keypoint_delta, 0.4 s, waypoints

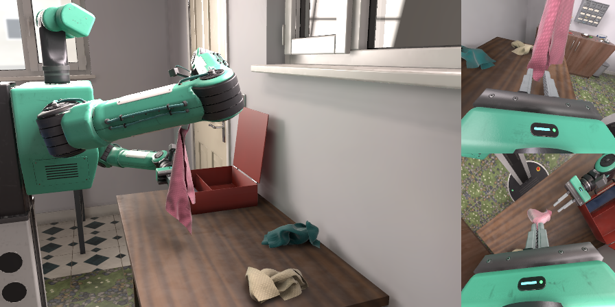R -146 212 1290, -34 94 3, 10 1 100, 2. L -186 446 1382, 40 20 -89, -91 0 -41, 23. Base. Camera 618, 0 23 97, 100 2 0

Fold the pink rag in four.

R500500500500500504499500495 L468496477534495511521495515 B500500500
